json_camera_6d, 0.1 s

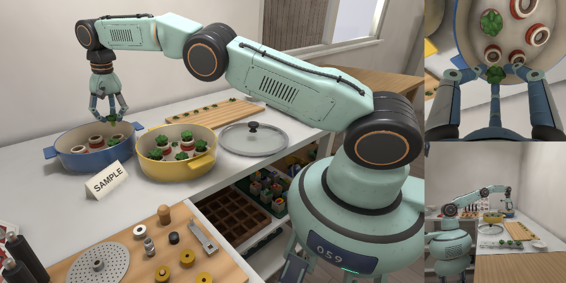R -333 -84 763, -7 82 56, -96 -22 20, 35, tips 0 -25 146, 22 13 146, -22 13 146. Base. Camera 395, -4 -87 -48
{"arm": {"position": [-0.333, -0.084, 0.763], "rotation": [-0.287, 0.523, -0.803, -0.955, -0.220, 0.198], "gripper": 0.035, "thumb": [0.000, -0.025, 0.146], "index": [0.022, 0.013, 0.146], "middle": [-0.022, 0.013, 0.146]}, "base": [0.000, 0.000, 0.000]}

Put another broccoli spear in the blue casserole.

{"arm": {"position": [-0.333, -0.081, 0.765], "rotation": [-0.270, 0.523, -0.809, -0.961, -0.205, 0.188], "gripper": 0.021, "thumb": [0.000, -0.021, 0.145], "index": [0.017, 0.010, 0.144], "middle": [-0.016, 0.010, 0.143]}, "base": [0.000, 0.000, 0.000]}
